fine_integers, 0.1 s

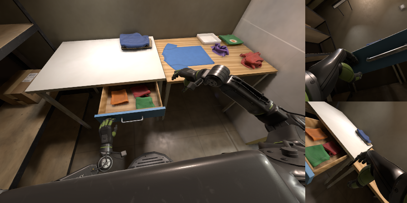R 486 -218 891, 23 11 -97, 87 41 26, 80, tips 15 -1 125, 21 94 126, 4 94 125, -12 94 122, -27 94 107. L 378 191 710, 83 -17 -53, -56 -16 -82, 29, tips 15 -24 124, 21 -69 125, 4 -68 125, -13 -70 122, -28 -72 109. Base. Head -8 55. Camera 90 -10 1314, 57 -8 -82, -14 -99 0
48586,-21799,89079,15979,25209,3307,7958,1470,-81,12450,2145,9352,12579,400,9402,12550,-1208,9419,12158,-2699,9374,10747,37840,19103,70967,-17381,16234,-11155,2912,1532,-2433,12417,2077,-6887,12538,419,-6803,12503,-1257,-7037,12173,-2791,-7249,10937,0,0,0,-1397,9592

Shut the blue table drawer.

48633,-21787,89060,15987,25220,3297,7970,1477,-79,12454,2140,9324,12575,402,9359,12550,-1251,9352,12156,-2765,9578,10684,39704,19113,70929,-17440,16319,-11105,3182,1546,-2419,12418,2082,-6984,12506,417,-7283,12686,-1260,-7091,12176,-2785,-7317,10936,-15,3,4,-1394,9592
